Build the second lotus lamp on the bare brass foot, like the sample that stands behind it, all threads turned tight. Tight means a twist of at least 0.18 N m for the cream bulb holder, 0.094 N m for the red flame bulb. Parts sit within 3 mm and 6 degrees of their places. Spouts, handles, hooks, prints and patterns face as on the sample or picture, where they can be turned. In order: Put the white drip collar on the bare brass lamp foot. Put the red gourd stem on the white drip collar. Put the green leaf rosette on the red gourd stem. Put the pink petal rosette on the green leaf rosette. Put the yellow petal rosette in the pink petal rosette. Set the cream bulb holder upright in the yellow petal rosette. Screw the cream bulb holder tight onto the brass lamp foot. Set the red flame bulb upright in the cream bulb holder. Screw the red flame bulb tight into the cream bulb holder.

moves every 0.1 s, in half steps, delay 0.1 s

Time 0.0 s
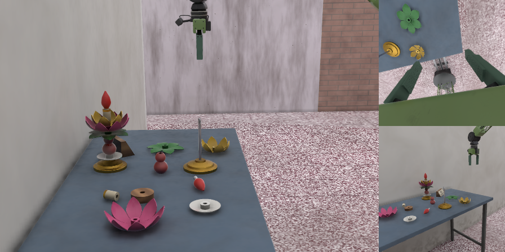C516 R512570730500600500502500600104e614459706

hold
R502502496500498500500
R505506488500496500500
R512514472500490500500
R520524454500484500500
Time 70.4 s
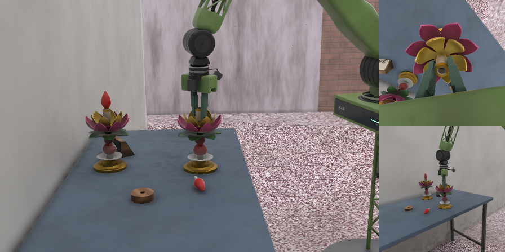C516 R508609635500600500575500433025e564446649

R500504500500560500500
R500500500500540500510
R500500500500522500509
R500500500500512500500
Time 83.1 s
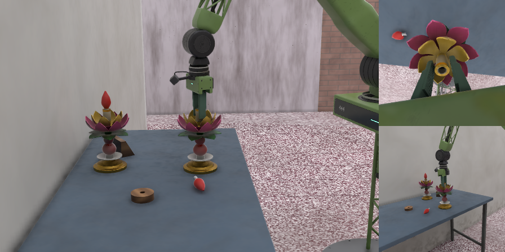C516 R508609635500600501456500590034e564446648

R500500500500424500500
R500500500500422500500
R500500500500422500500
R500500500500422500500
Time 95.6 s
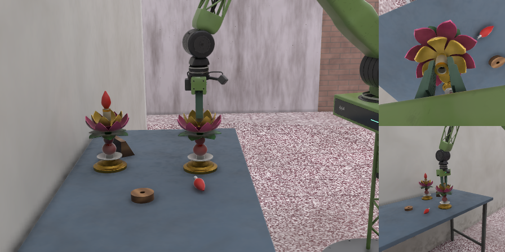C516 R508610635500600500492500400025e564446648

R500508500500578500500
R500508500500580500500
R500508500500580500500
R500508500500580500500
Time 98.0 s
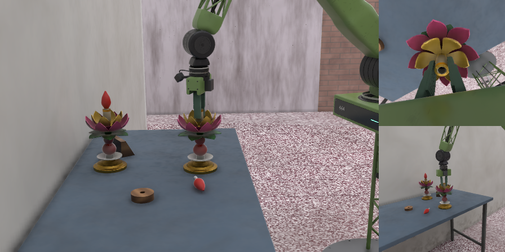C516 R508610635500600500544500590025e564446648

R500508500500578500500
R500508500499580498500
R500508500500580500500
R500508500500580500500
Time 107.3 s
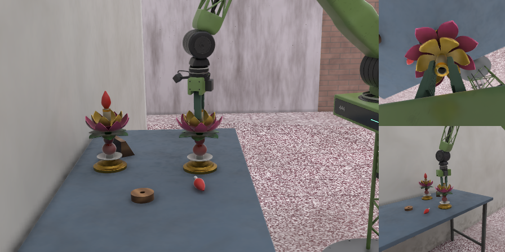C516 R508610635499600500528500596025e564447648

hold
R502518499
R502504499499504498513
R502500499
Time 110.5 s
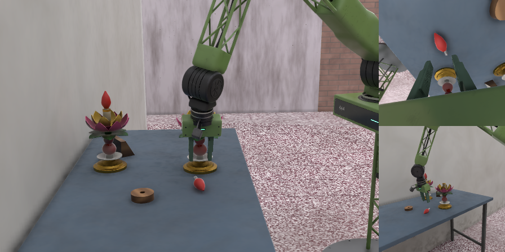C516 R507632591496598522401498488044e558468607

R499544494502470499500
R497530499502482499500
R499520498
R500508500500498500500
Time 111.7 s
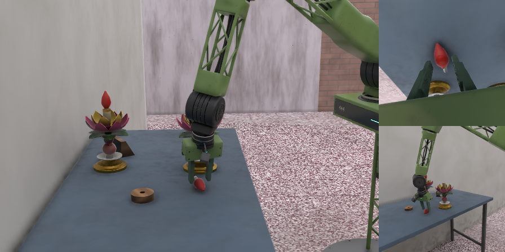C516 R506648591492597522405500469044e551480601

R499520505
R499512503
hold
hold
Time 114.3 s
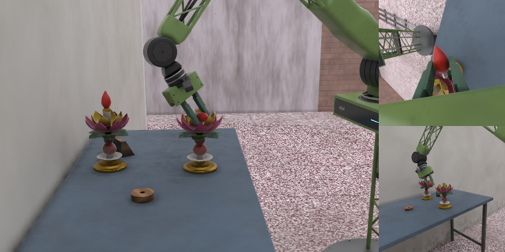C516 R511601603553585500429545445031e552464630

R505450548449504467500
R503458549448506470500
R501466550449508472500
R501474550448510474500
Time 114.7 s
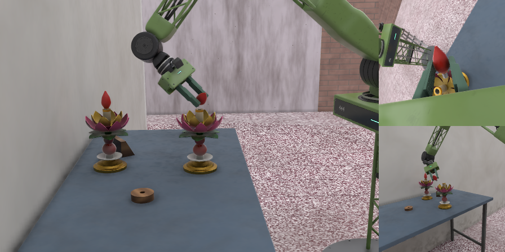C516 R512590613571564471438537431031e545465647

R499482551448512477500
R498486549447514480500
R497494543448516482500
R496500537449516483500
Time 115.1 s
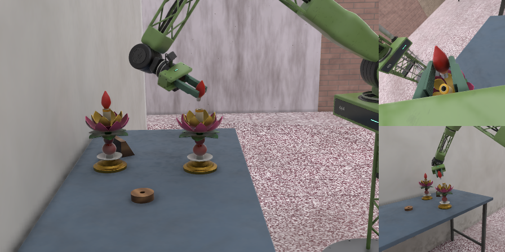C516 R512585623576535445437518425031e537473664

R496508530457514486500
R498514524468512488500
R498514517482508492500
R499514510
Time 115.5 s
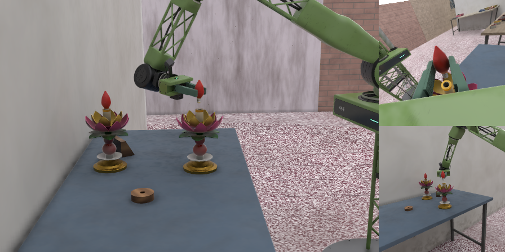C516 R512586630571507430430501429031e529484674

R499508503499500498500
hold
hold
hold
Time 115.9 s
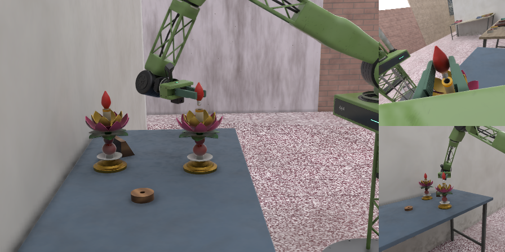C516 R512588632570503429429500430031e527487676

R502504499
R502508499
R500512500499500498500
R500514500
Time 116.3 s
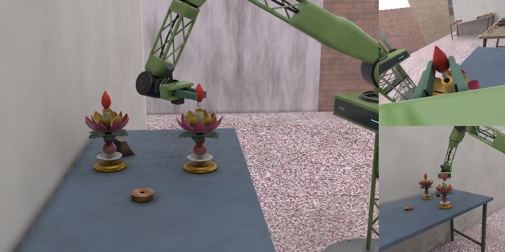C516 R512589631570503429429500430031e526487676

R500514500
R500512500
R500510500
R500508500
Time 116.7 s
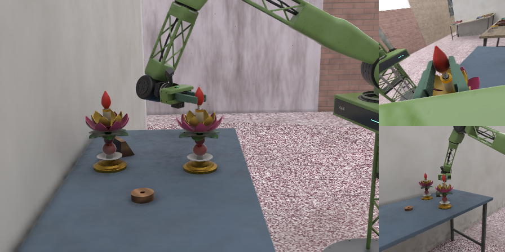C516 R512592631570503429429501430031e525490676

hold
hold
hold
R500500500500500500512
hold
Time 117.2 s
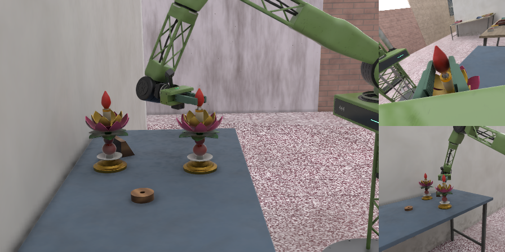C516 R512593631570503429429501430031e525490676

hold
hold
R500500500504500502500
R500502500509500508500
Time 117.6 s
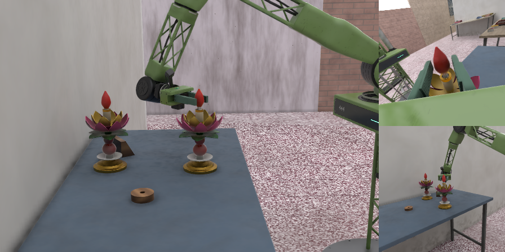C516 R512593631570503429429501430043e524490676

R500504500517500518500
R498506501528500528500
R498508501534500536500
R499508503538500538500
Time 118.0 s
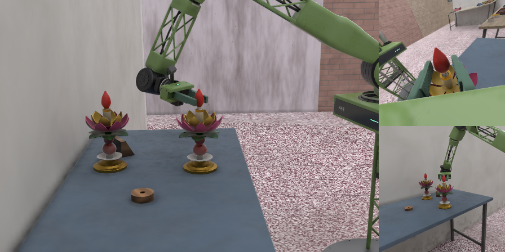C516 R512594632569520430429501430043e529483675

R498508504541500539500
R496508505540500542500
R496508505540500542500
R495508503541500539500
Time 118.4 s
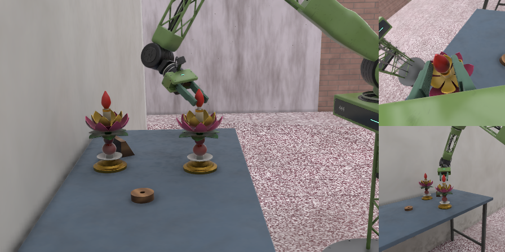C516 R511596632557558442428501430043e542465671

R495506503541500539500
R494504506540500542500
R493504508540500542500
R493504508541500539500
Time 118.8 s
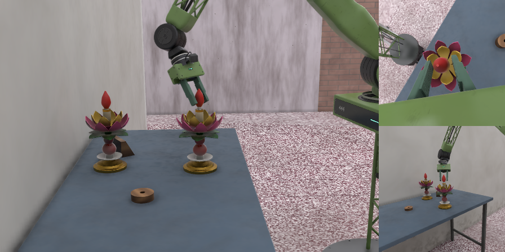C516 R510597633536586464428500431043e557450663

R492504507540500537500
R494502506536500535500
R496502505528500528500
R497502502520500519500
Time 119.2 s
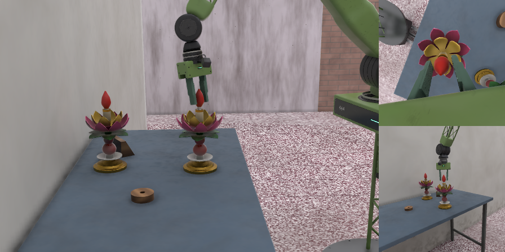C516 R508598635510599490428500431043e569441654

R497502502511482512500
R500500500505452504500
R501500502500434500500
R500502500500428500500
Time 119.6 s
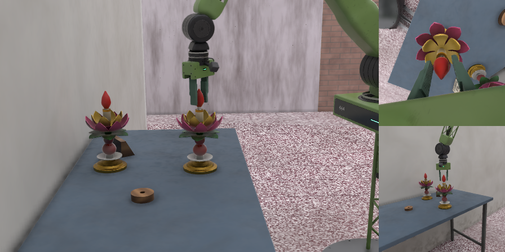C516 R508598635500600500440500420043e572440650

R500502500500426500500
R500500500500426500500
R501500502500442500500
R501500502500472500500
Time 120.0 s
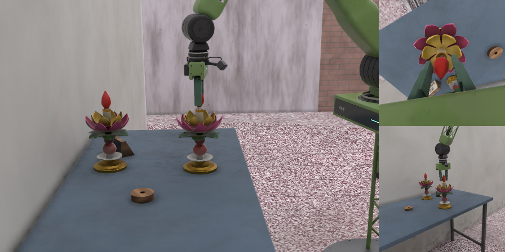C516 R508598635500600500491500400043e572440650

hold
hold
hold
R500502500
R500502500500500500485
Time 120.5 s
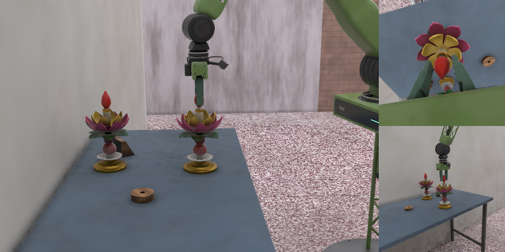C516 R508598635500600500504500400043e572440650

R500502500
hold
hold
hold
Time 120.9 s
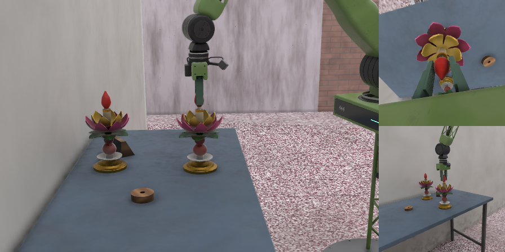C516 R508598635500600500504500400031e572440650

hold
R498500501500502500496
R498502501500516500500
R500504500500532500500
R500506500500554500500
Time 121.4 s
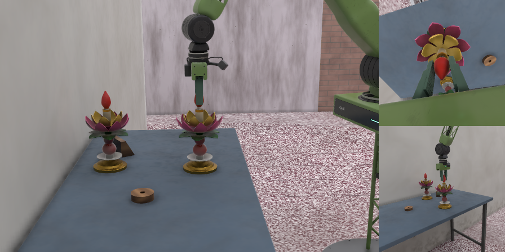C516 R508598635500600500499500400031e572440650

R500506500500570500500
R500506500500578500500
R500506500500580500500
R500506500500578500500
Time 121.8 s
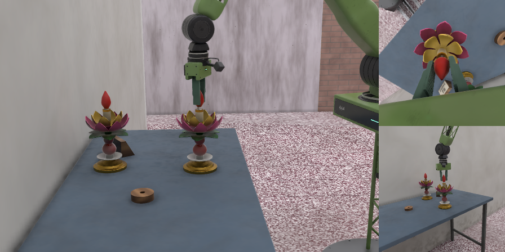C516 R508598635500600500453500412031e572440650

R500506500500578500500
R500506500500580500500
R500506500500580500500
R500506500500580500500
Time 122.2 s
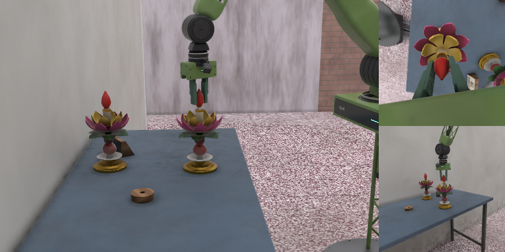C516 R508598635500600500412500452031e571440650

R500506500500580500500
R500506500500578500500
R500506500500578500500
R500506500500580500500
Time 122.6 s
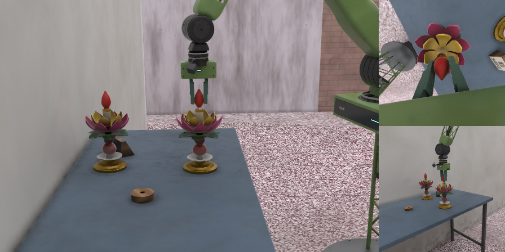C516 R508598635500600500400500509031e571440650

R500506500500580500500
R500506500500580500500
R500506500500578500500
R500506500500578500500
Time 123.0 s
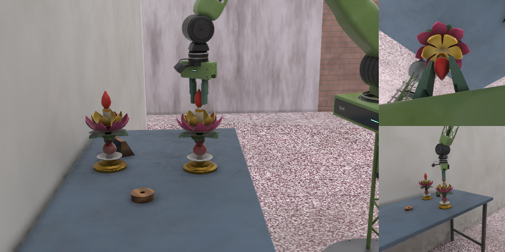C516 R508599635500600500423500564031e571440650

R500506500500580500500
R500506500500580500500
R500506500500580500500
R500506500500578500500
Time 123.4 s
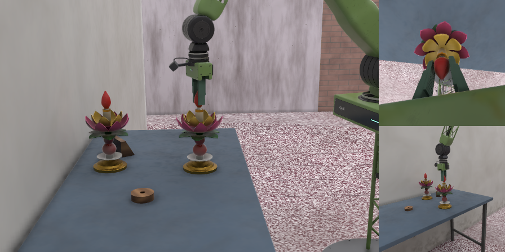C516 R508599635500600500471500596031e571440650

R500506500500578500500
R500506500500580500500
R500506500500580500500
R500506500500580500500
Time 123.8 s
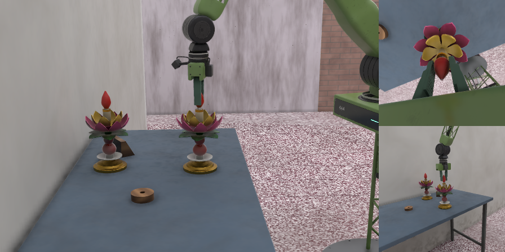C516 R508599635500600500529500596031e571440650

R500506500500580500500
R500506500500578500500
R500506500500578500500
R500506500500580500500
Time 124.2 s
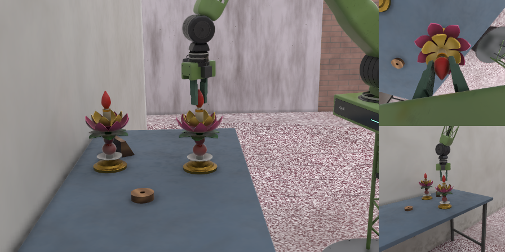C516 R508599635499600500578500563031e572440650

R500506500500580500500
R500506500500578500500
R500506500500578500500
R500506500500580500500
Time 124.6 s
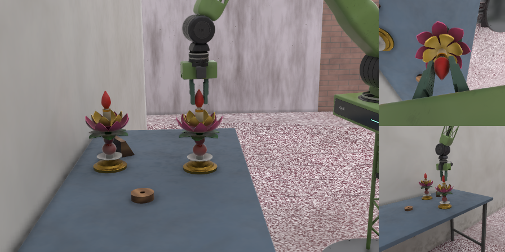C516 R508599635499600500600501509031e571440650

R500506500500580500500
R500506500500580500500
R500506500500580500500
R500506500500578500500
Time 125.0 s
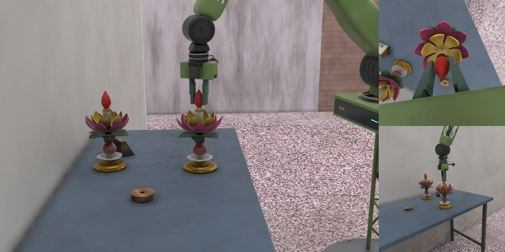C516 R508599635500600500588500452031e571440650

R500504500500576500500
R500502500500560500500
R500500500500540500510
R500500500500522500500
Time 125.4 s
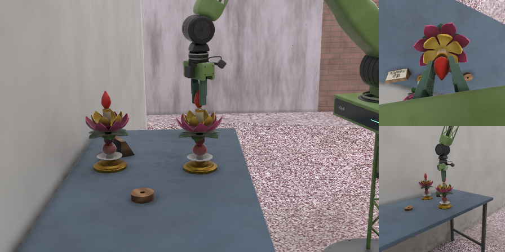C516 R508599635500600500551500414031e571440650

R500500500500510500500
R500500500500504500500
hold
hold
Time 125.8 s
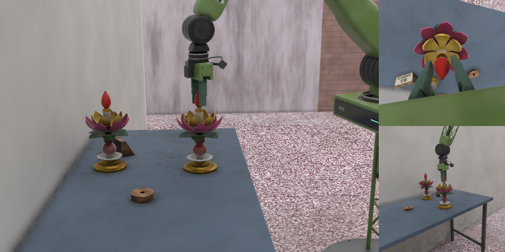C516 R508599635500600500541500409041e571440650

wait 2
R500500500500468500500
R500500500500436500500
R500500500500424500500
R500500500500422500500
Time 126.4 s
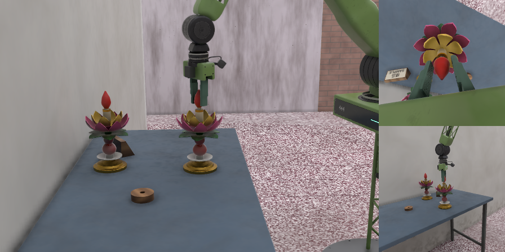C516 R508599635500600500561500421041e571440650

R500500500500422500500
R500500500500422500500
R500500500500422500500
R500500500500422500500
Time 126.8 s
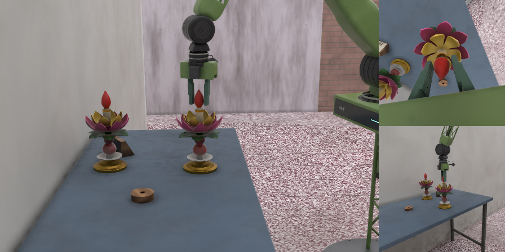C516 R508599635500600500595500469041e571440650

R500500500500422500500
R500500500500422500500
R500500500500424500500
R500500500500424500500
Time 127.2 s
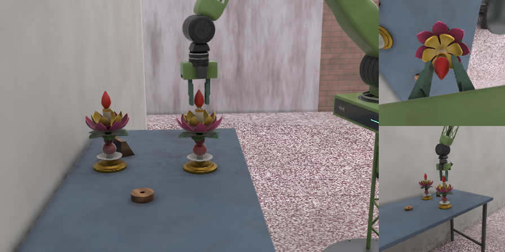C516 R508599635499600500596501527041e572440650

R500500500500422500500
R500500500500422500500
R500502500500422500500
R499502498500422500500
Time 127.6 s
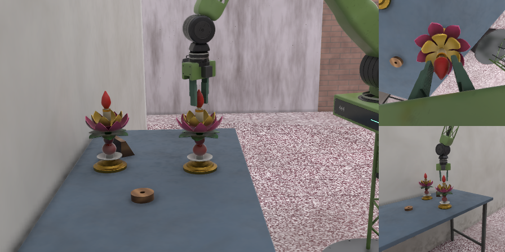C516 R508599635499600500565501576041e572440650

R499500498500424500500
R500498500500424500500
R501500502500422500500
R500500500500422500500
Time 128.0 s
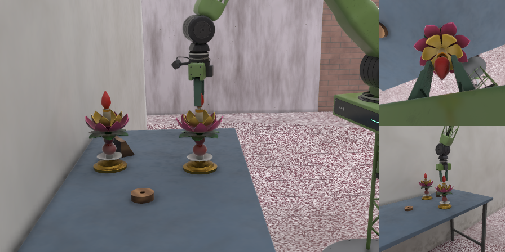C516 R508599635499600500513501599041e572440650

R500500500500422500500
R500500500500422500500
R500500500502422499500
R500500500502422499500
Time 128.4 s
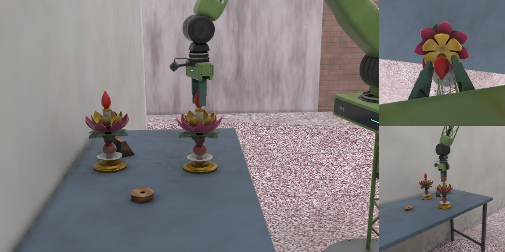C516 R508599635500600499455501589041e571440650

R500500500500424500500
R500500500498424501500
R500500500500422500500
R500500500500422500500
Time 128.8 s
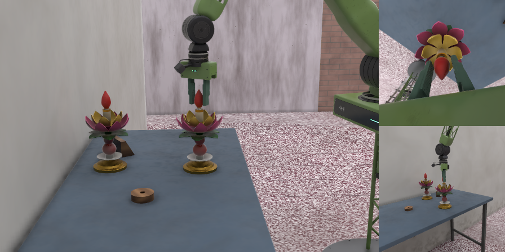C516 R508599635500600499413500550041e571440650

R500500500500422500500
R501500502500422500500
R500500500500422500500
R500500500500424500500
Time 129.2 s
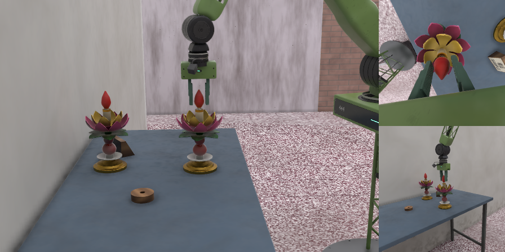C516 R508599635500600500400500493041e571440650

R500500500500424500500
R500500500500422500500
R500500500500422500500
R500500500500422500500
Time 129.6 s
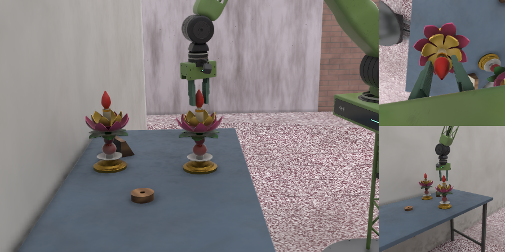C516 R508599635501600500421500439041e571440650

R500500500500422500500
R500500500500424500500
R500500500500424500500
R500500500500428500488
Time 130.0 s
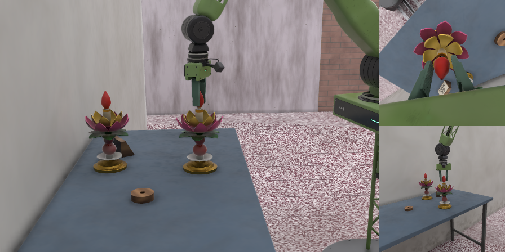C516 R508599635501600500468501405041e571440650

R500500500500452500500
R500500500500478500500
hold
R500500500500498500496
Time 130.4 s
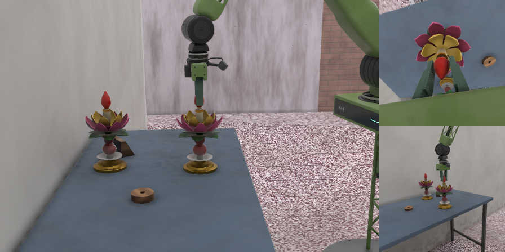C516 R508599635500600500504500400031e571440650

hold
hold
hold
hold
R500502500500516500500
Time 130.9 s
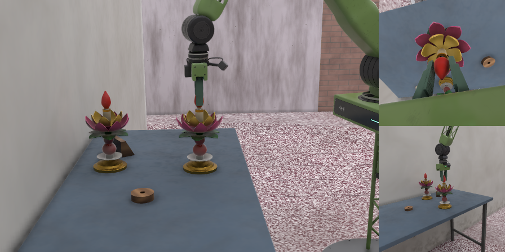C516 R508599635500600500505500400031e571440650

R500504500500534500500
R500506500500554500500
R500506500500570500500
R500506500500578500500
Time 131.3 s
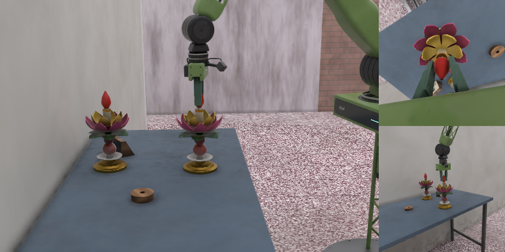C516 R508599635500600500475500403031e571440650

R500506500500580500500
R500506500500580500500
R500506500500580500500
R500506500500580500500
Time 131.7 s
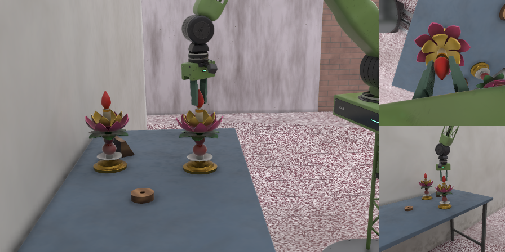C516 R508599635500600500425500434031e571440650

R500506500500580500500
R500506500500578500500
R500506500500578500500
R500506500500580500500
